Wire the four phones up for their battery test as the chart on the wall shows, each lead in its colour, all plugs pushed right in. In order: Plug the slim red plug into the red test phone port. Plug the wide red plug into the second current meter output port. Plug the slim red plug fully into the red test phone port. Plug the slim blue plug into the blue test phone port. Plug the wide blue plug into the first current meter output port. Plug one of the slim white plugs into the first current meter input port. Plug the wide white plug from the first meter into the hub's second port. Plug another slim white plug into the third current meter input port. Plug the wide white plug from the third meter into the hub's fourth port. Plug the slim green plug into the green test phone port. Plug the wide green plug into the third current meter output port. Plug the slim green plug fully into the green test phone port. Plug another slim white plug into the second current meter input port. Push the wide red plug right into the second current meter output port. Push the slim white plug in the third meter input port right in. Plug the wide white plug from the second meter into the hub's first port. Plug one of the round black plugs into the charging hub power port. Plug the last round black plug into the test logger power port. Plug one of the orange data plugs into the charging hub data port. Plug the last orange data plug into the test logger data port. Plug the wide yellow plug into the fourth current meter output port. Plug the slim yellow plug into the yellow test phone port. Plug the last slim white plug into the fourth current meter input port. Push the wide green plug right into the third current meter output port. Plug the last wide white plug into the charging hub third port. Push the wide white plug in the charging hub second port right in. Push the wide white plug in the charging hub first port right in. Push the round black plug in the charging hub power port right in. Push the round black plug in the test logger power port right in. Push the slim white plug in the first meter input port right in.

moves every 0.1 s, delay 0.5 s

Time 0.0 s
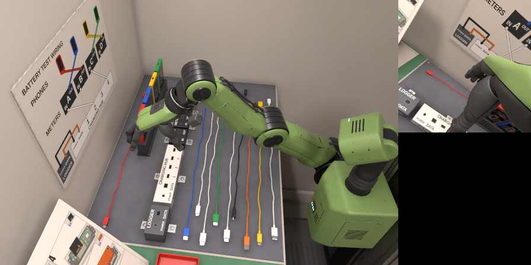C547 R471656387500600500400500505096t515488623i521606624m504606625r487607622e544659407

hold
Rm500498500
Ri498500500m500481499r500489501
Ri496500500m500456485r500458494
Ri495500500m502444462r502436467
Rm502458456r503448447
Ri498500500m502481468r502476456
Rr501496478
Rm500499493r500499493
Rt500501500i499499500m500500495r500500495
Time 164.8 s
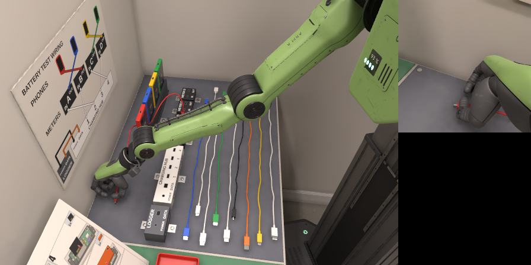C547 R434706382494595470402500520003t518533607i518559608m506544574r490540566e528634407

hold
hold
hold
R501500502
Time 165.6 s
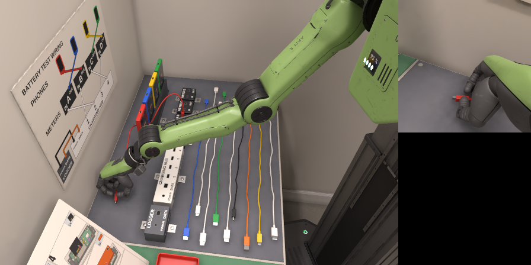C547 R438706383494595470402500520001t518535607i518559608m506544574r490540566e533638408

R504500499
R505500499
R505500499
R504499499
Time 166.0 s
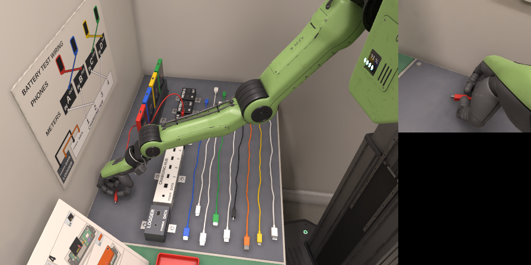C547 R438707384494595470402500520001t518535607i518559608m506544574r490540566e534638409

R504500499
R504501499
R504501499500500500500
R503501499
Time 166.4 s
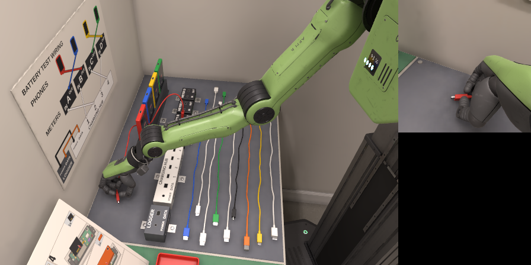C547 R440707383494595470402500520001t518535607i518559608m506544574r490540566e535640409

R502502499t500500499i500497499
Rm500500497r500500497
R501501500500500500500
R500501500t500501499m500500497r500500497
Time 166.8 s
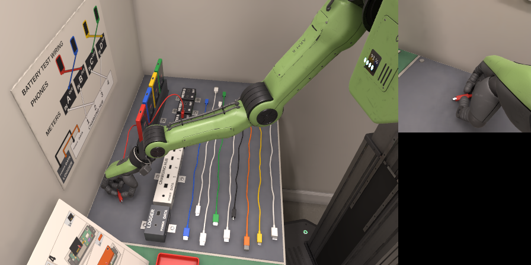C547 R441707383494595470402500520002t518535607i518560608m506544574r490540566e537641409

Rt500502500m500500497r500501498
Rr500501498
Rt500501500
Rm500500501r500499500
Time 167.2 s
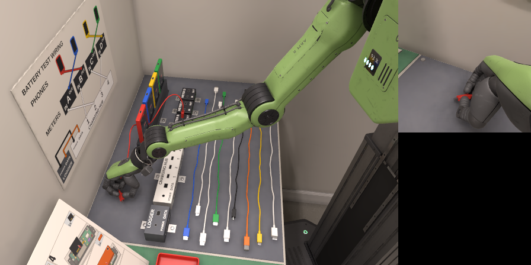C547 R442707383494595470402500519001t518535606i518558608m506544572r490540564e538641409

R499500500t500499500i500501500r500499501
R498497502t500498500i500502500
R498494505t500496500i500503500
R499493506501501500500i499504500m500500501r500500501
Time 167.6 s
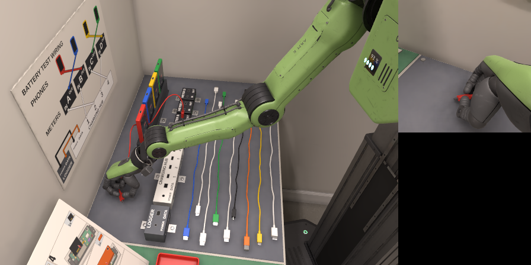C547 R442707383494595470402500519000t518535606i518557607m506544569r490541561e538641409

R501495506m500500502r500500502
R502497505t500499501i499503500m500500502r500500503
Rm500500502
Rm500500502r500500502
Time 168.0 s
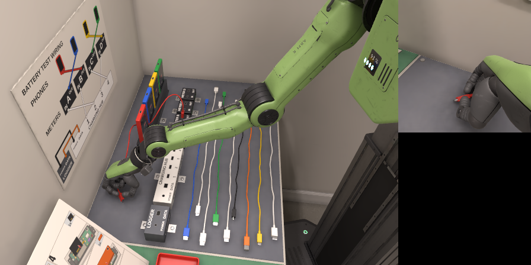C547 R441706383494595470402500520002t518534605i518559607m506544570r490540562e538641409

Rm500500502
hold
hold
R499501495
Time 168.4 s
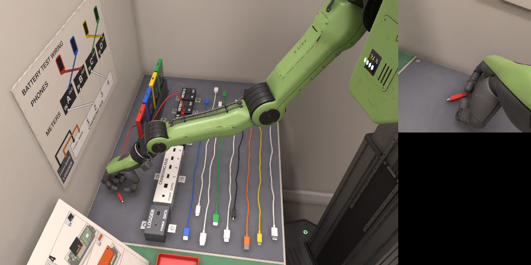C547 R442705386494595471402500520006t517532606i518563607m506544572r490540564e539642410

R498502491499499500500
R498505493
R499507497
R498505499
R496502499
R494500499
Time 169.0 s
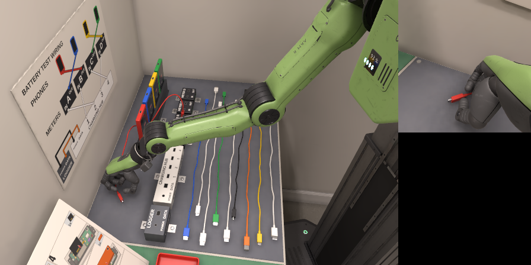C547 R441705384494595470402500520007t517531606i518563607m506543574r490540566e539642410

R494500499
R494500499
R494500499
R494500499
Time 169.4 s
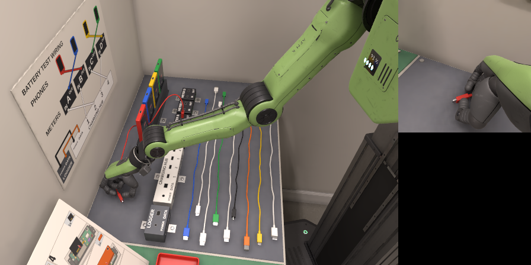C547 R441707383494595470402500520007t517531606i518563607m506543574r490540566e537641409

R495500499
R496501499
R496501499
hold
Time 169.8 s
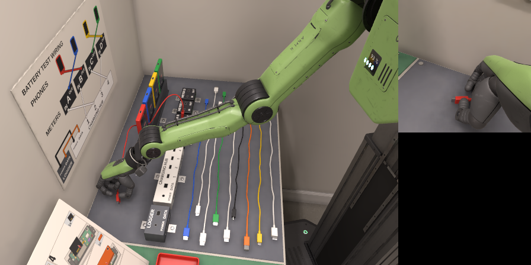C547 R438707383494595470402500520007t518531606i518563607m506543574r490540566e534638408

hold
hold
hold
hold
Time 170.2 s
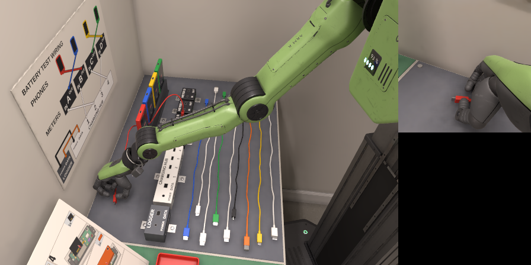C547 R436707382494595470402500520007t518531606i518563607m506543574r490540566e530636408

R501498499
R502495498
R502494498
R502494499
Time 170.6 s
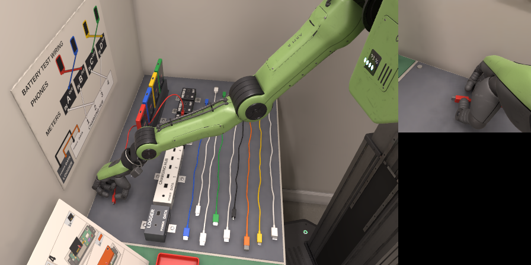C547 R436707382494595470402500520007t518531606i518563607m506543574r490540566e530635407

R501496499
hold
R500500499500500500500
hold
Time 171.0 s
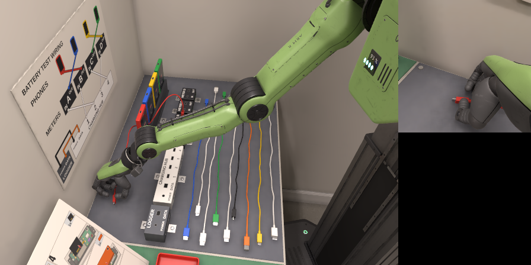C547 R436706382494595470402500519007t518531606i518563607m506543574r490540566e531636407

R500500500
hold
R500501501
hold
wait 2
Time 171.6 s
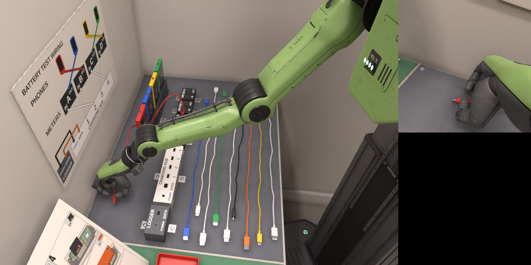C547 R436705381494595470402500519007t518531606i518563607m506543574r490540566e532637407

R502500499t500505500i501495500
R503500499
R503501499
Ri500497500
R501501499
Rt500501500
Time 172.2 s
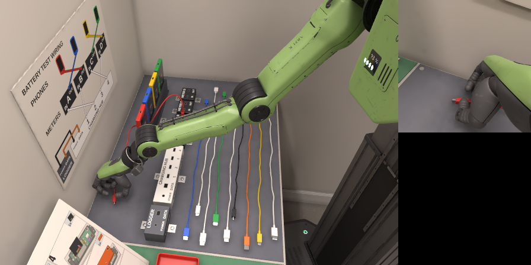C547 R436705382494595470402500519007t518531606i518563607m506543574r490540566e532637408

R500500500t500498499i500499499
Rt501501498i501496498m500500498r500500498
Rt500499500i500499500m500500501r500500501
Rt500503499i500497499m500500499r500500499
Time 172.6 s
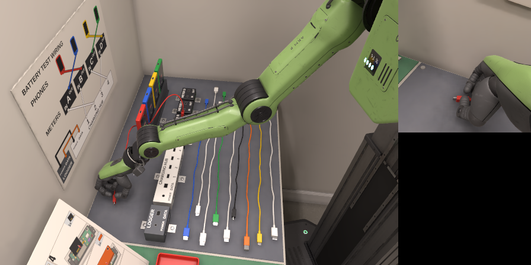C547 R437705381494595469402500519000t518536606i519558608m506543574r490540566e533638408

R500501500t500505498i500496498m500500497r500500497
R500503500t500500501i500500501m500500501r500500501
R499504500t500499502i500503502r500500502
R499503500m500500502
R498502500m500501501
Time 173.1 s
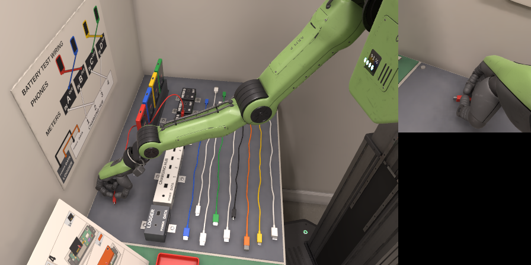C547 R437705381494595469402500519000t518536605i519555607m506543573r490540565e533638408

R498502501
R497502501
R497502501t499499501
R496503501
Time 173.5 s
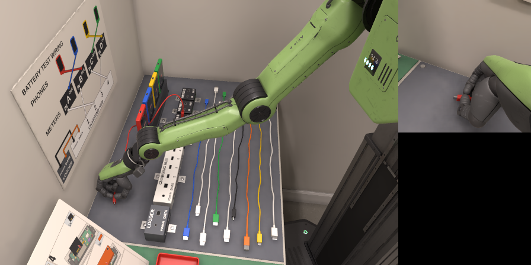C547 R437707381494595469402500519000t518538606i519556608m507543574r490540566e532637407

R497503501
R497504501
R497505501
Rt498499502
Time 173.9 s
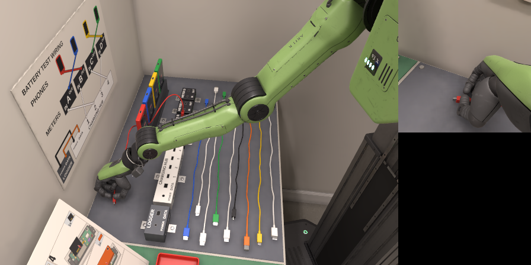C547 R436707381494595470402500519000t518538606i519557608m507544574r490540566e531636407

R499506501
hold
hold
hold
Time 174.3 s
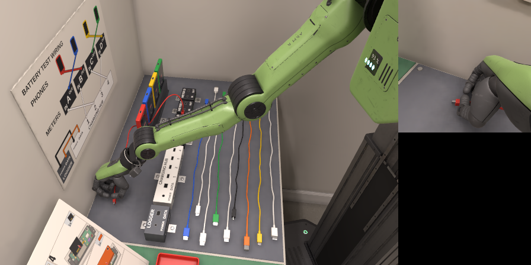C547 R435707382494595470402500520000t518537606i519557608m507544574r490540566e528634407

Rt498499503
hold
R501503501t498498503
R500500503500500499500
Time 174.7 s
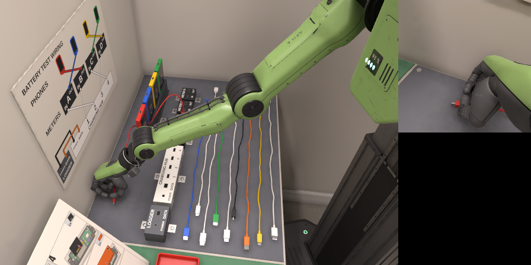C547 R434707382494595470402500520000t518538605i519557608m507544574r490540566e527633407

R502499502
R506499500
R508499498
R506500498
Rt501500500
Rt501500499
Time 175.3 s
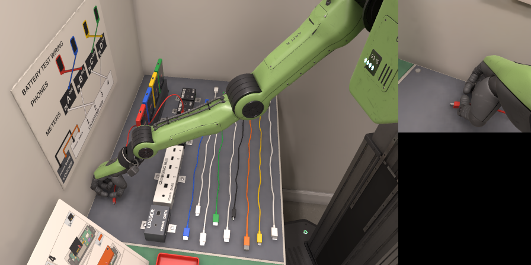C547 R434706383494595470402500520000t517537607i519557608m507544574r490540566e527633407

hold
R500500500t501500499
Rt501500499
R500501500500501495500
